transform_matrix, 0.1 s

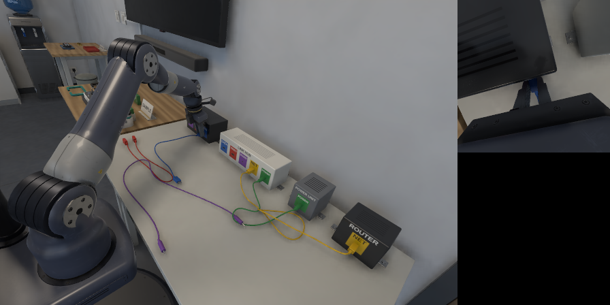R 622 298 48, 25 0 -97, -1 -100 0, 17. Base. Camera 95 -448 550, 58 60 -55, 76 -65 10
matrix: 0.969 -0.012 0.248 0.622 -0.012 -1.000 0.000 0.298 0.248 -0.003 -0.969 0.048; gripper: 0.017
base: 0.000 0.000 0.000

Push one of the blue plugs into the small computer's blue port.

matrix: 0.964 -0.012 0.265 0.630 -0.012 -1.000 0.001 0.298 0.265 -0.004 -0.964 0.049; gripper: 0.000
